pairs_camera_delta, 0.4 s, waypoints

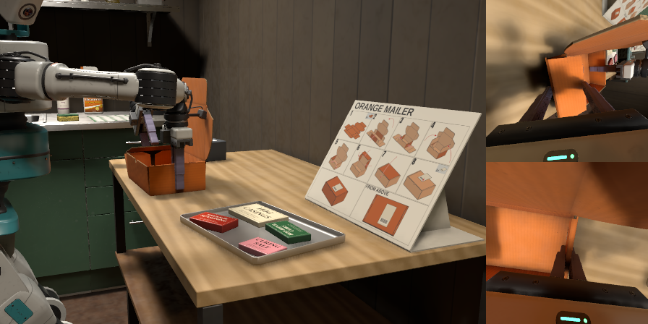R -183 64 1380, 0 98 19, 44 17 -88, 9. L -301 -41 1606, 33 79 -52, 30 -61 -73, 78. Base. Camera 1169, 0 -98 -19

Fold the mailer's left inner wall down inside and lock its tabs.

R: position x=+0 y=+0 z=+0 rotation rx=-0.1 ry=-0.1 rz=+0.0 grip=-9 | L: position x=+15 y=+5 z=-29 rotation rx=+15.0 ry=-1.3 rz=+7.1 grip=-20 | base forward=+0 left=+0 turn_left=+0.0
